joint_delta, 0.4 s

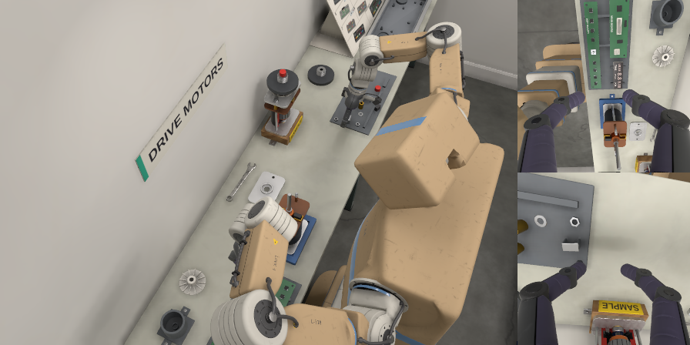R joints 109 81 -124 104 -65 -3 16, 323 -506 83, 13 3 -99, -11 99 2, 42, tips 0 -30 146, 0 29 147. L joints 144 32 -112 126 -69 40 4, 296 216 317, 0 0 -100, 100 1 0, 46, tips 0 31 146, 0 -31 146. Torso joints 488. Base. Camera 59 588 1388, 28 -49 -83, -89 -45 -4

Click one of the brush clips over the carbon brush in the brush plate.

R450507489370563539375501t500500500i500501500 L500500499500500500499501i500500500
